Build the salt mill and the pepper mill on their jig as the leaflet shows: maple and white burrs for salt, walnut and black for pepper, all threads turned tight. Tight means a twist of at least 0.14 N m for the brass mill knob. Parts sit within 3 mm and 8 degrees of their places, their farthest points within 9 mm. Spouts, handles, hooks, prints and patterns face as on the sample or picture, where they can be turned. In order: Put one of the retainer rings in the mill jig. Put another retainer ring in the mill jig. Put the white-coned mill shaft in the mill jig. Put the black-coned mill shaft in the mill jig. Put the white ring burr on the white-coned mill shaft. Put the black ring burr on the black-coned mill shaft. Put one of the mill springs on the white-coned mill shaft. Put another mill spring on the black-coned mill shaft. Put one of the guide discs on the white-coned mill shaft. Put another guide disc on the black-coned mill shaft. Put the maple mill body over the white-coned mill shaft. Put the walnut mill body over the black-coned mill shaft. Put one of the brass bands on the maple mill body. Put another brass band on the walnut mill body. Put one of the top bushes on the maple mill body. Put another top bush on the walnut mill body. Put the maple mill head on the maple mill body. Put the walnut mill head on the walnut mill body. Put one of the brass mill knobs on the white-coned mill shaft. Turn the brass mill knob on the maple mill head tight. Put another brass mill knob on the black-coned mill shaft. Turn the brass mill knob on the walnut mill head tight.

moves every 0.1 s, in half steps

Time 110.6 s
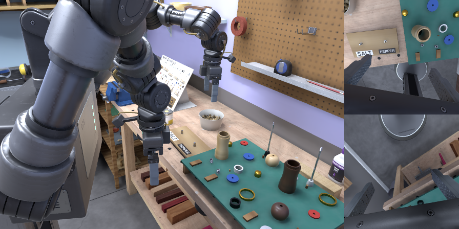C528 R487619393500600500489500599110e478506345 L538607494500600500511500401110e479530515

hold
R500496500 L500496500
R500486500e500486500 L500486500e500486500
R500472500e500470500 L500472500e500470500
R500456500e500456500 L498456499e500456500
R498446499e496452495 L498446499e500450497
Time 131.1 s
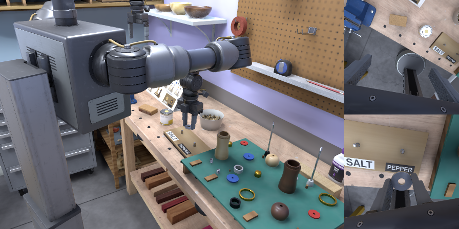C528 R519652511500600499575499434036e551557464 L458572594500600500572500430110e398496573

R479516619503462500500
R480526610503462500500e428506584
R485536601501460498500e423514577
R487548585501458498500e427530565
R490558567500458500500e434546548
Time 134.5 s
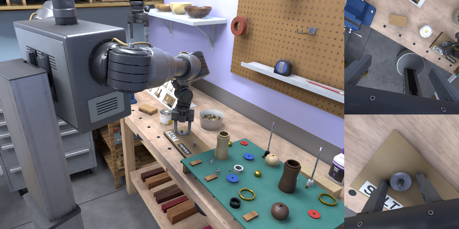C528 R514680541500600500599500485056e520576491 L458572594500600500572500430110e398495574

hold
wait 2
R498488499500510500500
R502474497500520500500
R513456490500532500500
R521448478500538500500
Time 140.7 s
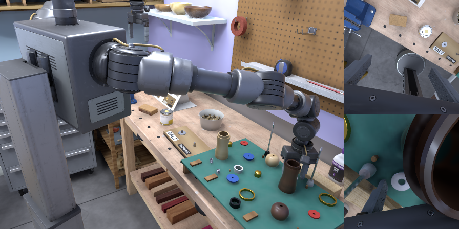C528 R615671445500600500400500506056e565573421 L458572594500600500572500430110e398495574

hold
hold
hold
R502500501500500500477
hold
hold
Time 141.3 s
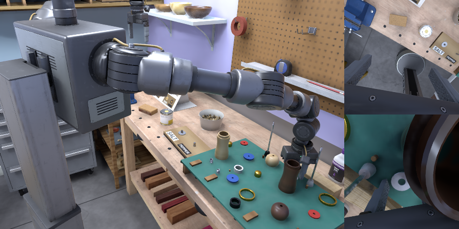C528 R615671445500600500400500506042e565573422 L458572594500600500572500430110e398495574

hold
hold
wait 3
R498482499500494500500
R497464500500488500500
R496440502500476500500
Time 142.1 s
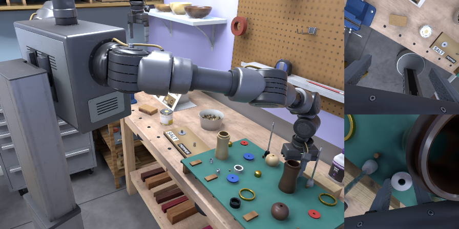C528 R615667445500600500400500501038e565570420 L458572594500600500572500430110e398495574

R491428506500464500500
R486422509500458500500
R479424514500456500500
R474432518499458502500e505442484
R471440523499458502500
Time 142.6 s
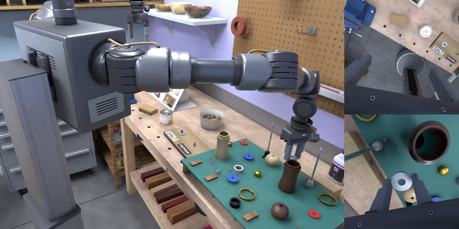C528 R611649448500600500406500466038e567557412 L458572594500600500572500430110e398495574

R464448528500458500500
R459452532500458500500
R453458537500458500500
R447464541500456500500
R442472544500458500500
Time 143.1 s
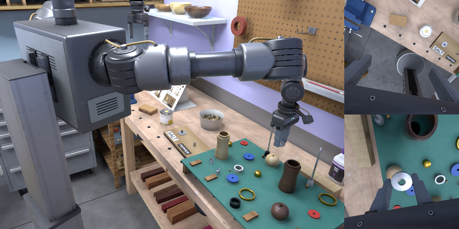C528 R600639457501600500424500435038e567548410 L458572594500600500572500430110e398495574

R437478548499458502500
R431484556499458502500
R425490557499458502500e498482526
R421492559500458500500e497482530
R424494558502458501500e497486535
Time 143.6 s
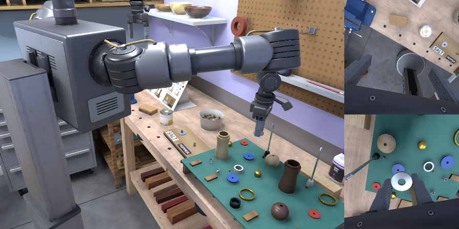C528 R583636470501600500451500413038e566543415 L458572594500600500572500430110e398495574

R423496560502456501500e496492542
R423496560500456500500e495494546
R421496559500456500500e492490554
R423496560499458502500
R422494562499458502500
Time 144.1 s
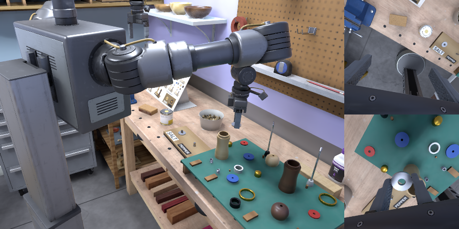C528 R564635485500600500486500401038e565541427 L458572594500600500572500430110e398496574

R423494560500458500500
R424498556500458500500
R428502554502458501500
R431506553502458501500
R436512549500458500500e477496561
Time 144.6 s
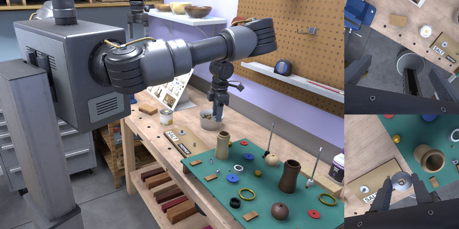C528 R546635498500600500521500402038e561541443 L458572594500600500572500430110e398495574

R441520546500458500500
R446526542500458500500
R453532537500458500500
R456540532500456500500
R463548527500458500500
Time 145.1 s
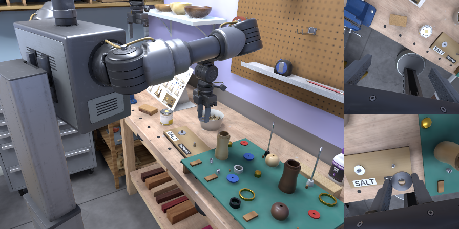C528 R534643507500600499555499416038e555544457 L457572594500600500572500430110e398496573

R468554523502458501500
R474560521502458501500
R477568518500458500500
R482574514500458500500
R488580509501458498500
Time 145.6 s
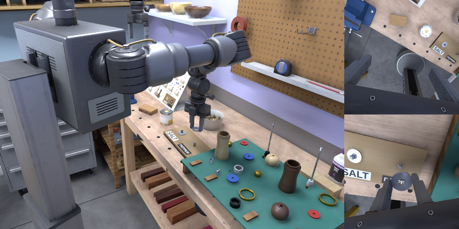C528 R528659512500600499580500440038e550554466 L458572594500600500572500430110e398496573

R495578504501460498500e483546522
R496572502501466498500e483540520
R500554500502476501500e491536508
R500534500502484501500e498532499
R500514500
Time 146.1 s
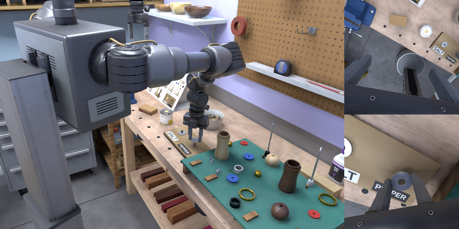C528 R528673512500600500592500460038e547563469 L458572594500600500572500430110e398495574

R500504500
hold
hold
hold
R498506499
R498514499
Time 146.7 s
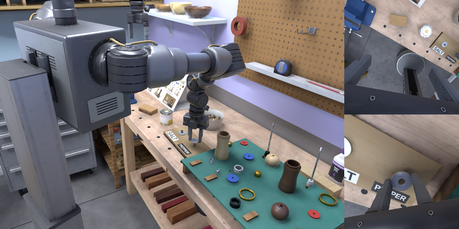C528 R528674512500600500592500460038e547564469 L457572594500600500572500430110e398495574

R498520499
R500520500
R500520500
R500522500e498524496
R500520500e498528496
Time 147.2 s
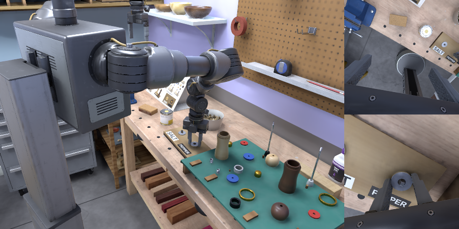C528 R527679512500600500592500460038e546569469 L457572594500600500572500430110e398495574

R501518498e499526494
Re500516497
hold
hold
R500502500500500500519
hold
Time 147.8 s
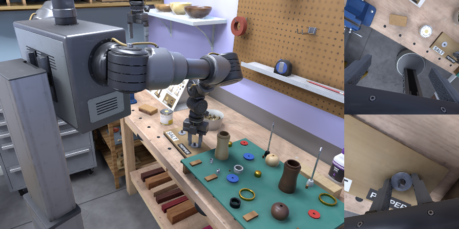C528 R528680512500600500592500460037e546572468 L457572594500600500572500430110e398495574

hold
hold
hold
hold
hold
R498502499
